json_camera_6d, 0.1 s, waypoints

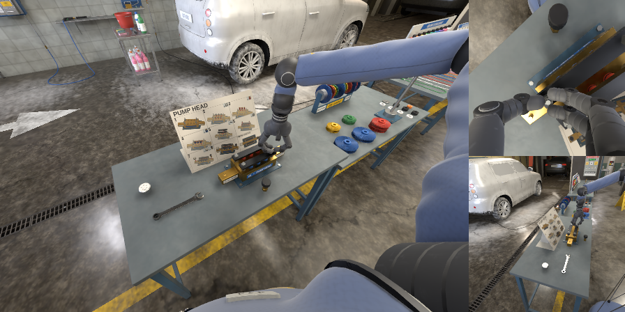R 179 -25 843, 1 69 72, -98 -14 14, 3, tips 0 -15 158, 15 10 160, -15 12 160. Base. Head -15 46. Camera 695, 0 -69 -72
{"arm": {"position": [0.179, -0.025, 0.843], "rotation": [-0.195, 0.711, -0.675, -0.981, -0.138, 0.138], "gripper": 0.003, "thumb": [0.000, -0.015, 0.158], "index": [0.015, 0.010, 0.160], "middle": [-0.015, 0.012, 0.160]}, "base": [0.000, 0.000, 0.000], "head": [-0.261, 0.805]}

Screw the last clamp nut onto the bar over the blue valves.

{"arm": {"position": [0.178, -0.025, 0.844], "rotation": [-0.596, 0.582, -0.553, -0.803, -0.430, 0.413], "gripper": 0.000, "thumb": [0.000, -0.009, 0.155], "index": [0.015, 0.006, 0.158], "middle": [-0.015, 0.007, 0.157]}, "base": [0.000, 0.000, 0.001], "head": [-0.267, 0.794]}
